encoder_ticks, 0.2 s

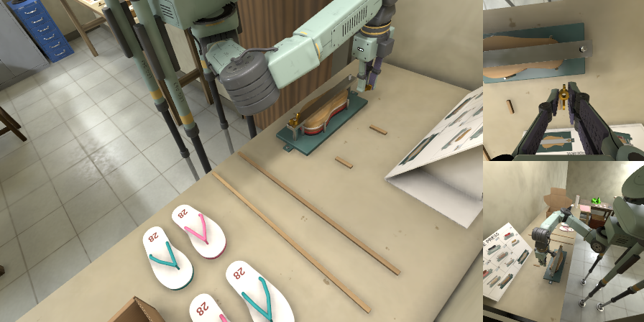R joints 31 103 -75 116 -72 97 -86, 590 202 118, 1 0 -100, 11 99 0, 15. Torso joints 618. Base. Camera 917 -437 632, -57 33 -76, 66 74 -17
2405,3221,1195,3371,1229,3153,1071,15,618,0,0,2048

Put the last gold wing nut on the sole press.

2361,3222,1215,3380,1245,3163,982,8,618,0,0,2048
